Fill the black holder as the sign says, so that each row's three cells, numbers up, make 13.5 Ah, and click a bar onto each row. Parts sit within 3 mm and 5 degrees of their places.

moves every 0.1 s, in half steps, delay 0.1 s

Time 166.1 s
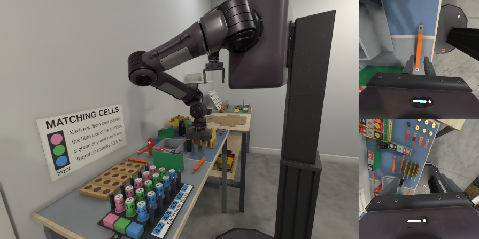C513 R559504528500600500600500498110e632428524 L522589434500600499588499453026e472488389

hold
hold
hold
hold
hold
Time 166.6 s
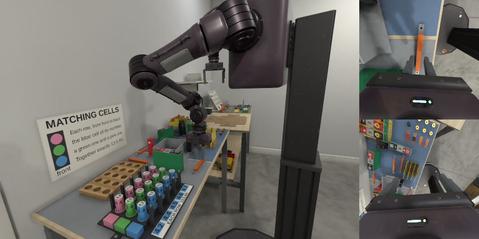C513 R559504528500600500600500498110e632428524 L521592434500600499588500453026e473490389

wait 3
L500500498
hold
hold
L500516496
L498534494
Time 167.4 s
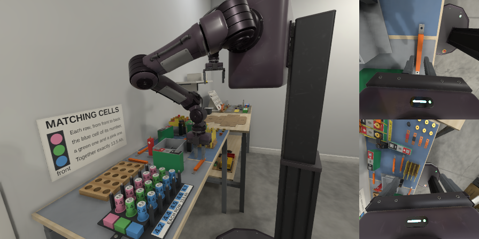C513 R559504528500600500600500498110e632428524 L521593434500600500588500453026e473490389

L498540494
L500534496
L502520498
hold
hold
